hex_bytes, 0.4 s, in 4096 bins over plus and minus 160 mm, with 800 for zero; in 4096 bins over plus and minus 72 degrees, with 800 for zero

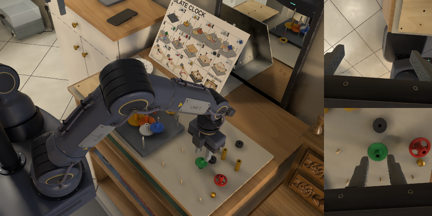R 139 826 608, 0 100 0, 65 0 -76, 30. L -391 576 1095, 0 100 0, 65 0 -76, 110. Base. Camera 914, 1 71 70, 100 -1 0

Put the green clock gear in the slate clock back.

7EF7FE943800800800B997FE7FC801800800800000800800800
